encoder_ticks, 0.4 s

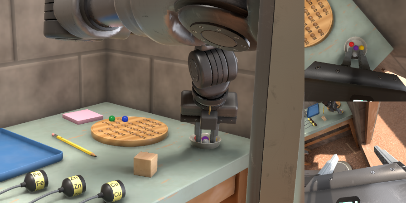R joints 84 38 -67 119 -59 4 -87, 491 -43 221, 13 75 -65, 99 -16 0, 110. L joints 59 77 -68 115 -73 -40 -23, 470 557 25, 43 32 -85, 60 -80 0, 20. Torso joints 714. Camera -341 14 360, 73 63 -26, 65 -76 1
3005,2475,1282,3404,1371,2089,1061,110,2719,2926,1271,3352,1218,1591,1790,20,714

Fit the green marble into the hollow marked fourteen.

3006,2475,1282,3405,1371,2088,1062,110,2755,2949,1297,3355,1162,1630,1808,20,714
